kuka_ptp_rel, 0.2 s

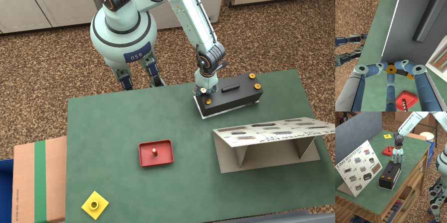R joints -15 31 106 -1 39 41, 470 128 117, 0 0 -100, 91 -42 0, 18, tips 0 -17 145, 15 8 146, -15 8 146. Torso joints 321. Base. Camera 850 -241 1097, -35 18 -92, 51 86 -3

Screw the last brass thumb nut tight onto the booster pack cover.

PTP_REL {A1 0.23, A2 -0.08, A3 0.16, A4 0.66, A5 -0.28, A6 24.79}
GRIP(3.5)
